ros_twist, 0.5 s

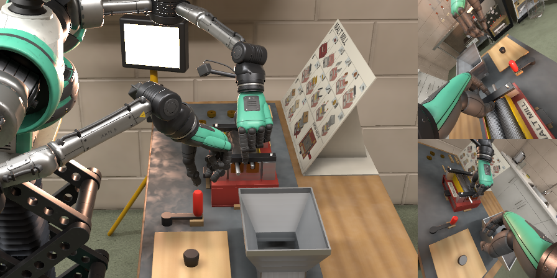R 415 -270 203, 0 0 -100, 82 57 0, 18, tips 15 31 124, 23 63 125, 6 64 125, -10 40 66, -21 39 60. L 511 -73 134, 1 1 -100, -1 100 1, 8, tips 16 -32 125, 16 -64 126, 7 -45 63, -10 -43 56, -22 -42 51. Base. Camera 385 -1299 858, 3 87 -49, 100 -4 0

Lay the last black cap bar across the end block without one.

right_twist: {linear: {x: 0.000, y: 0.000, z: 0.000}, angular: {x: 0.00, y: 0.00, z: 0.00}}
right_gripper: {position: 0.018}
right_thumb: {thumb_x: 0.000, thumb_y: 0.000, thumb_z: 0.000}
right_index: {index_x: 0.000, index_y: 0.000, index_z: 0.000}
right_middle: {middle_x: 0.000, middle_y: 0.000, middle_z: 0.000}
right_ring: {ring_x: 0.000, ring_y: 0.000, ring_z: 0.000}
right_little: {little_x: 0.000, little_y: 0.000, little_z: 0.000}
left_twist: {linear: {x: 0.000, y: 0.000, z: 0.000}, angular: {x: 0.00, y: 0.00, z: 0.00}}
left_gripper: {position: 0.017}
left_thumb: {thumb_x: -0.002, thumb_y: 0.014, thumb_z: 0.000}
left_index: {index_x: 0.000, index_y: -0.009, index_z: 0.000}
left_middle: {middle_x: -0.002, middle_y: 0.001, middle_z: 0.017}
left_ring: {ring_x: 0.001, ring_y: 0.004, ring_z: 0.011}
left_little: {little_x: 0.001, little_y: 0.005, little_z: 0.014}
cmd_vel: {linear: {x: 0.000, y: 0.000}, angular: {z: 0.000}}
